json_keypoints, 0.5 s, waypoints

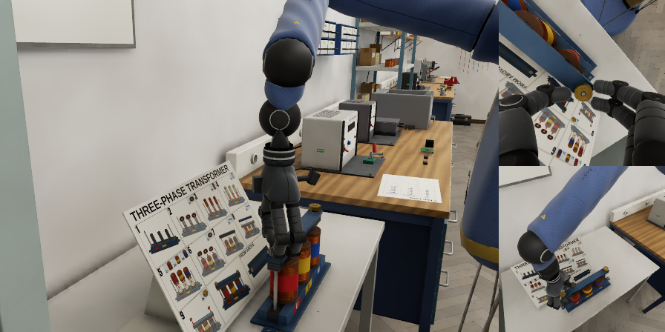R 480 214 165, 0 0 -100, -77 63 0, 30, tips 0 -27 159, 15 26 160, -15 26 160. Base. Camera 64 910 551, 55 -79 -26, -82 -57 1
{"arm": {"points": [480.7, 214.1, 284.6, 499.6, 198.0, 164.5, 460.7, 229.8, 164.7], "thumb": [0.0, -27.1, 158.6], "index": [15.2, 25.9, 160.0], "middle": [-15.2, 25.5, 160.3]}, "base": [0.0, 0.0, 0.000]}

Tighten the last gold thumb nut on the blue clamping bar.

{"arm": {"points": [481.8, 215.8, 285.0, 505.0, 223.2, 164.9, 457.3, 208.8, 165.2], "thumb": [0.0, -27.3, 157.5], "index": [15.2, 26.0, 159.9], "middle": [-15.2, 25.3, 160.4]}, "base": [-0.5, -0.2, 0.000]}
